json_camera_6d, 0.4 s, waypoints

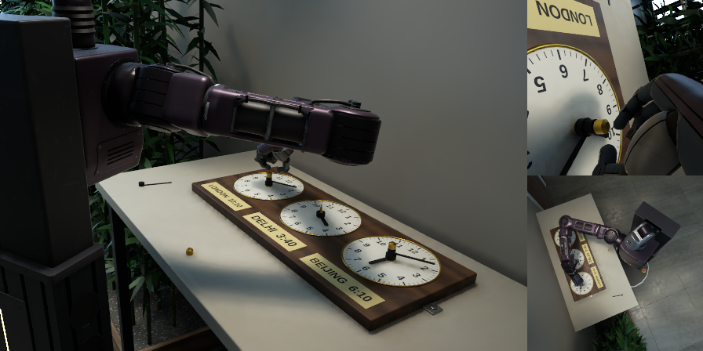R 27 -12 1178, 18 74 65, -85 -21 48, 10, tips 15 24 91, 15 55 92, 5 36 62, -8 34 55, -18 34 49. Base. Camera 474, 3 -93 -36
{"arm": {"position": [0.027, -0.012, 1.178], "rotation": [-0.490, 0.639, -0.592, -0.852, -0.208, 0.480], "gripper": 0.010, "thumb": [0.015, 0.024, 0.091], "index": [0.015, 0.055, 0.092], "middle": [0.005, 0.036, 0.062], "ring": [-0.008, 0.034, 0.055], "little": [-0.018, 0.034, 0.049]}, "base": [0.000, 0.000, 0.000]}

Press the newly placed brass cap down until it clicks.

{"arm": {"position": [0.028, -0.010, 1.177], "rotation": [-0.491, 0.638, -0.593, -0.852, -0.209, 0.480], "gripper": 0.010, "thumb": [0.015, 0.024, 0.091], "index": [0.014, 0.056, 0.092], "middle": [0.005, 0.036, 0.062], "ring": [-0.008, 0.033, 0.055], "little": [-0.018, 0.033, 0.050]}, "base": [0.000, 0.000, 0.000]}
